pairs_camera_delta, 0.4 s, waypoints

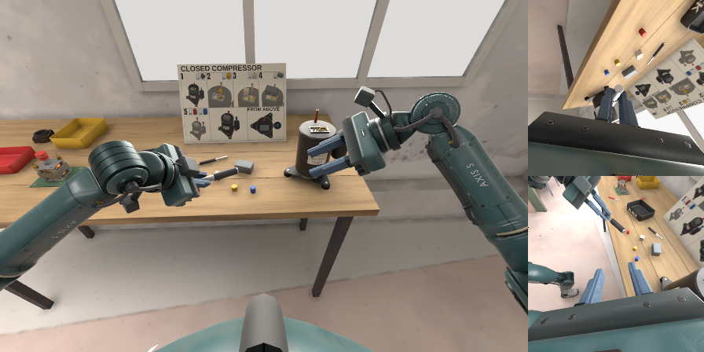R 108 -30 471, -78 33 52, 4 -81 58, 43. L -143 8 521, 31 10 94, -43 -87 23, 12. Base. Head 0 42. Camera 525, 0 -74 -67

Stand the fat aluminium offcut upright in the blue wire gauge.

R: position x=-88 y=-12 z=+0 rotation rx=+0.4 ry=-12.2 rz=-11.1 | L: position x=+33 y=-8 z=-41 rotation rx=+4.5 ry=+4.1 rz=+12.9 grip=-12
